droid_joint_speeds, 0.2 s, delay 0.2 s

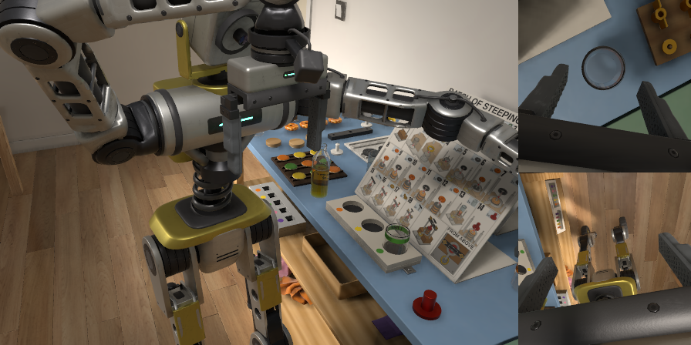R joints 146 21 -114 83 -40 98 -126, 392 -93 463, 0 0 -100, 0 -100 0, 110. L joints 88 41 -111 39 -92 90 -51, 507 507 110, -27 30 -91, 75 66 -1, 75. Torso joints 470. Base. Camera 809 -375 716, -74 46 -49, 52 85 0

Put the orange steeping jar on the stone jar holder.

[0.00, 0.00, 0.00, 0.00, 0.00, 0.00, 0.00, 0.00, -0.14, 0.05, 0.00, -0.01, 0.00, -0.15, -0.01, 0.32, 0.000, 0.000, 0.000, 0.00]
